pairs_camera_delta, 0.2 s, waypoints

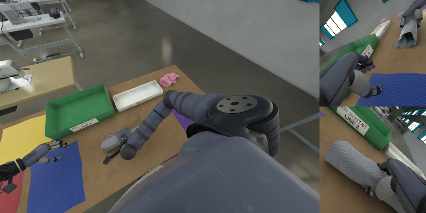R -225 207 677, -10 43 90, -53 -78 32, 24, tips 15 29 124, 21 69 125, 4 66 125, -12 66 121, -27 71 109. L -545 255 596, 30 32 90, -40 90 -19, 50, tips 15 -15 124, 21 -79 126, 4 -79 126, -13 -80 121, -28 -82 110. Base. Head -40 56. Camera 699, 0 -56 -83

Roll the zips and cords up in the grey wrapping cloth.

R: position x=+0 y=+0 z=+0 grip=-16 thumb thumb_x=+0 thumb_y=+7 thumb_z=-1 index index_x=+0 index_y=-2 index_z=-1 middle middle_x=+0 middle_y=-2 middle_z=+0 ring ring_x=+0 ring_y=-3 ring_z=+0 little little_x=+0 little_y=-6 little_z=+0 | L: position x=+0 y=+0 z=+0 grip=+1 thumb thumb_x=+0 thumb_y=+0 thumb_z=+0 index index_x=+0 index_y=+0 index_z=+0 middle middle_x=+0 middle_y=+0 middle_z=+0 ring ring_x=+0 ring_y=+0 ring_z=+0 little little_x=+0 little_y=+1 little_z=+0
